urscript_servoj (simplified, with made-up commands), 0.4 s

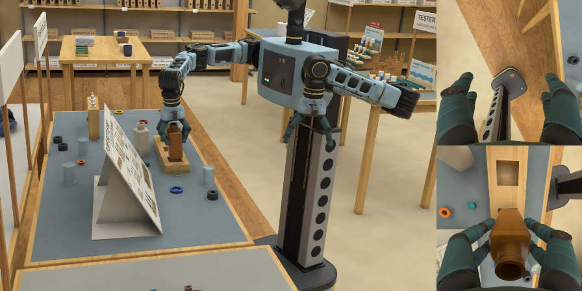R joints 89 4 -96 55 -84 92 66, 534 -24 118, -12 -7 -99, -96 26 10, 44, tips 19 -29 130, 19 31 131, -19 30 131, -19 -30 131. L joints 115 107 -94 131 -83 109 -11, 295 410 229, 0 0 -100, 80 -59 0, 112, tips 19 66 131, 19 -66 131, -19 -66 131, -19 66 131. Torso joints 682. Base. Camera 1271 1475 728, -49 -80 -35, -86 51 5
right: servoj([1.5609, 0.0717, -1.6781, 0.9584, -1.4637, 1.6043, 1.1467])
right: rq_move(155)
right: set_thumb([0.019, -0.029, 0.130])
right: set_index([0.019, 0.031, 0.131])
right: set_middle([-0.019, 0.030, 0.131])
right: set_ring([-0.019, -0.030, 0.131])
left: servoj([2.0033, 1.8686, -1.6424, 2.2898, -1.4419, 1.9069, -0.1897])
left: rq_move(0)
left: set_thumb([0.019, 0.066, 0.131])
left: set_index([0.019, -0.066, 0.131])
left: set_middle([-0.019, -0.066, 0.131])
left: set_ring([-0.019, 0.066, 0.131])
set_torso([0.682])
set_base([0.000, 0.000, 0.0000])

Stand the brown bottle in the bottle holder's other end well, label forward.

right: servoj([1.5431, 0.0601, -1.6862, 0.9388, -1.4721, 1.5878, 1.1386])
right: rq_move(189)
right: set_thumb([0.019, -0.010, 0.125])
right: set_index([0.019, 0.001, 0.121])
right: set_middle([-0.019, 0.001, 0.120])
right: set_ring([-0.019, -0.001, 0.121])
